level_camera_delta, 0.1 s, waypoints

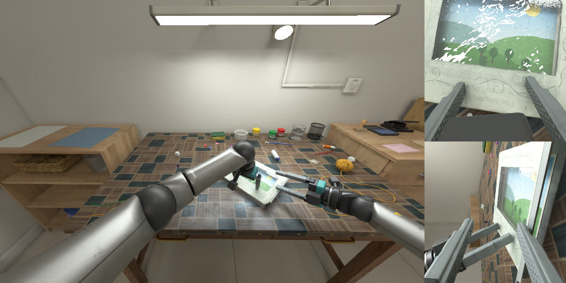R 260 403 399, -69 23 68, 16 97 -16, 57. L 144 443 428, 23 90 36, 84 0 -54, 80. Camera 480, 0 50 87, 100 0 0

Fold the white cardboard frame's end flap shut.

R505517495500497500501 L500503500500499500501
